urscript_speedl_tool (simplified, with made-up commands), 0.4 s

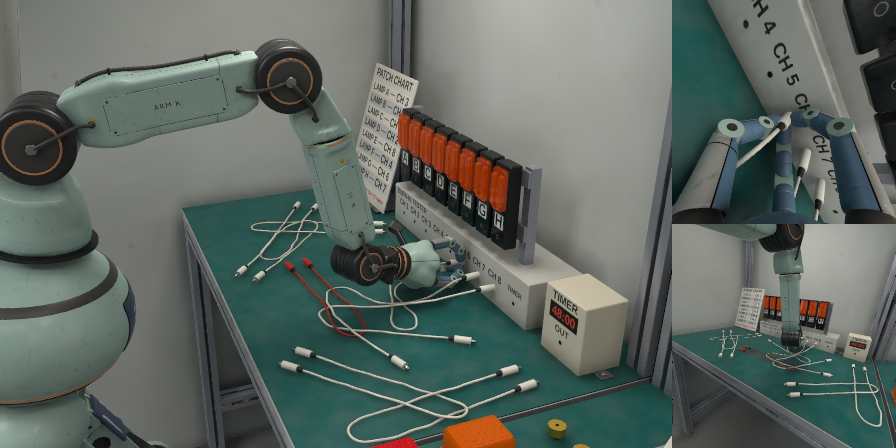R 223 650 1282, 78 32 54, 63 -46 -63, 4, tips 0 -11 144, 15 8 144, -2 1 143. Base. Camera 681, -1 40 92, 100 2 0

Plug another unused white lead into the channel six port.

speedl(in_tool([-0.007, 0.002, 0.012, 0.00, 0.14, -0.07]), a=5)
rq_move(224)
set_thumb([0.000, 0.000, 0.000])
set_index([0.000, 0.000, 0.000])
set_middle([0.000, 0.000, 0.000])
set_base([-0.001, 0.000, 0.000])
